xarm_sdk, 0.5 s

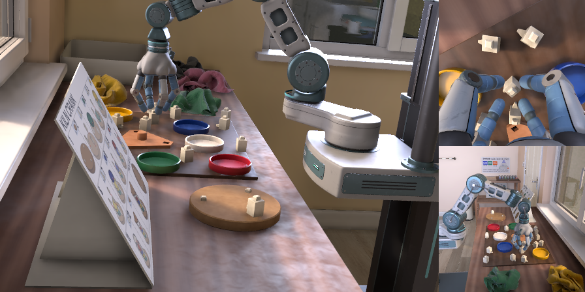R 569 -237 60, 0 0 -100, -33 94 0, 41, tips 0 -30 158, 31 0 157, 0 30 158, -30 0 158. Camera 650 1476 509, -15 -94 -31, -99 13 9
arm.set_servo_cartesian([569.4, -236.6, 60.5, -180.0, -0.2, -160.8])
arm.set_gripper_position(216)
arm.move_thumb(0.0, -30.0, 157.6)
arm.move_index(30.6, 0.0, 157.4)
arm.move_middle(0.0, 29.7, 157.9)
arm.move_ring(-30.5, 0.0, 157.6)

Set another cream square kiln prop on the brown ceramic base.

arm.set_servo_cartesian([569.6, -236.5, 40.0, -180.0, -0.2, -161.3])
arm.set_gripper_position(111)
arm.move_thumb(0.0, -20.3, 157.7)
arm.move_index(21.3, 0.0, 157.4)
arm.move_middle(0.0, 18.5, 157.9)
arm.move_ring(-21.2, 0.0, 157.6)
